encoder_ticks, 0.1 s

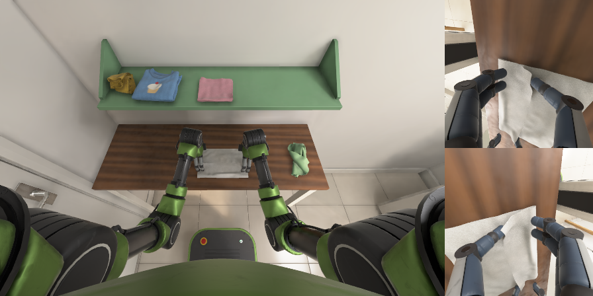R joints -13 6 103 -3 -89 -163, 472 -113 836, -34 7 -94, -94 4 34, 40, tips 0 -29 146, 12 28 146, -12 28 147. L joints -13 6 102 -3 -88 -163, 478 112 834, -34 -7 -94, 94 4 -34, 40, tips 0 29 145, 12 -28 146, -12 -28 147. Torso joints 625. Base. Camera 102 0 1616, 52 0 -85, 0 -100 0
1896,2111,3219,2014,1041,193,40,0,-29,146,12,28,146,-12,28,147,1898,2120,3205,2017,1047,191,40,0,29,145,12,-28,146,-12,-28,147,625,0,0,2048

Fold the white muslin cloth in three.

1900,2115,3213,2016,1043,190,40,0,-30,146,12,29,147,-12,28,147,1900,2123,3202,2018,1047,189,40,0,29,145,12,-28,146,-12,-28,147,625,0,0,2048
